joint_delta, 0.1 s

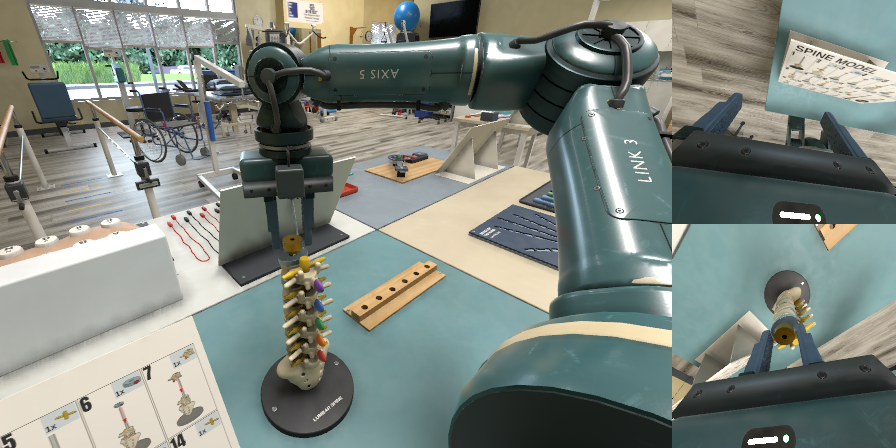R joints -39 132 52 101 -58 89 69, 433 -265 319, 0 0 -100, -46 -89 0, 33. L joints 147 61 -116 108 -57 106 -135, 361 298 380, 0 0 -100, 0 -100 0, 110. Torso joints 326. Base. Head -41 28. Camera 99 -60 543, 67 -58 -46, -65 -76 0

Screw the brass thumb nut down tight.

R476488534501484517220500 E500500
